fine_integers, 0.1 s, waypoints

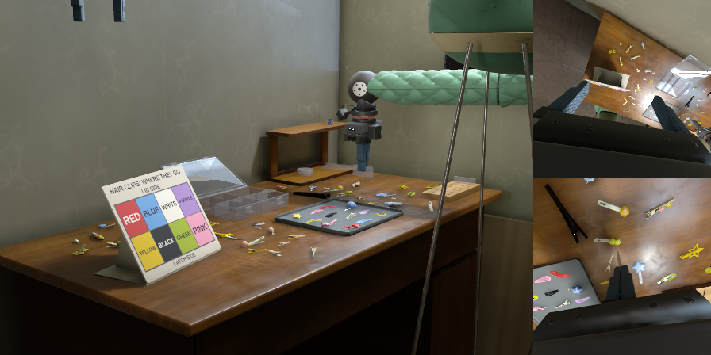R 529 -655 82, 0 0 -100, -23 -97 0, 1. L 850 -6 470, 0 0 -100, 0 -100 0, 110. Base. Camera -112 1153 450, 45 -87 -20, -89 -46 0
52904,-65451,8222,31170,-3663,-6,54,84973,-625,46990,-31389,-9,34,11000,0,0,0

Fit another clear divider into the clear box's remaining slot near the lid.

60905,-58706,8276,31234,-3639,17,0,84900,-674,47055,-31404,-6,13,11000,-11,-33,-2
